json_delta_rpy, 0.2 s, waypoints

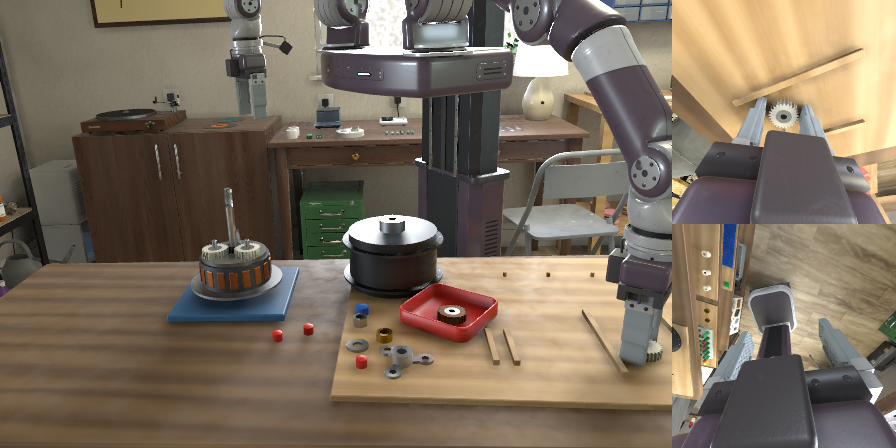R 316 -148 248, 0 0 -100, 0 -100 0, 94. L 115 694 23, 1 -1 -100, -91 -41 0, 49. Base. Camera 726 1093 412, -41 -85 -32, -89 45 -4

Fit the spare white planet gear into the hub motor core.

{"right": {"position": {"x": 0.6, "y": -0.6, "z": -0.3}, "rotation": {"roll": 0.1, "pitch": 0.0, "yaw": 0.0}}, "left": {"position": {"x": -0.4, "y": -0.4, "z": -0.2}, "grip": 0.00}, "base": {"forward": -0.4, "left": 0.1, "turn_left": 0.0}}
